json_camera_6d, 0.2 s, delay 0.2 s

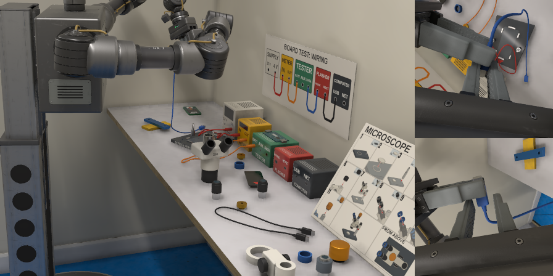R -78 -301 2127, -48 20 85, 27 96 -7, 29. L -65 -308 2150, 26 96 -7, -62 22 76, 12. Base. Camera 716, 3 -95 -31
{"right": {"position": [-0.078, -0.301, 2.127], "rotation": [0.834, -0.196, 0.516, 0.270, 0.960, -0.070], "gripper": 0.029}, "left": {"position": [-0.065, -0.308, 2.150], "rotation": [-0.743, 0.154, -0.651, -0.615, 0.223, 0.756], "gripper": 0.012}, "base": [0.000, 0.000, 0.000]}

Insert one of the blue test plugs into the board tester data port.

{"right": {"position": [-0.078, -0.299, 2.129], "rotation": [0.837, -0.193, 0.513, 0.265, 0.962, -0.070], "gripper": 0.000}, "left": {"position": [-0.065, -0.307, 2.149], "rotation": [-0.743, 0.154, -0.651, -0.616, 0.222, 0.756], "gripper": 0.000}, "base": [0.000, 0.000, -0.001]}
